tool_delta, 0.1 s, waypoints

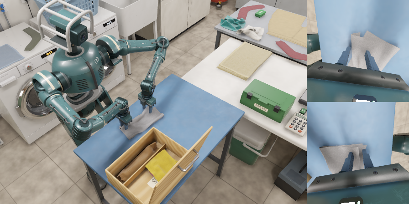R -223 1267 1036, -4 100 4, -73 -5 68, 27. L -85 1260 1165, -4 100 3, 74 5 -67, 44. Base. Camera 2084, -3 72 70, 100 4 0

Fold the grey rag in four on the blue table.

R499500500500500499495 L502497490500500499497 B500500500
